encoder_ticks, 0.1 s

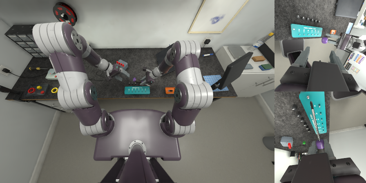R joints -2 26 40 94 67 41 32, 419 -41 181, 1 60 -80, -100 0 0, 27. L joints 9 27 6 120 57 50 -55, 400 98 283, 1 -64 -77, 0 -77 64, 70. Torso joints 751. Base. Head 0 64. Camera 5 0 855, 44 0 -90, 0 -100 0
2024,2341,2501,3115,2813,2512,2412,27,2150,2350,2119,3417,2691,2616,1419,70,751,0,0,2048,2048,2777

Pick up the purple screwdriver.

1997,2320,2554,3118,2930,2562,2322,0,2140,2359,2128,3415,2713,2609,1403,70,751,0,0,2048,2048,2777
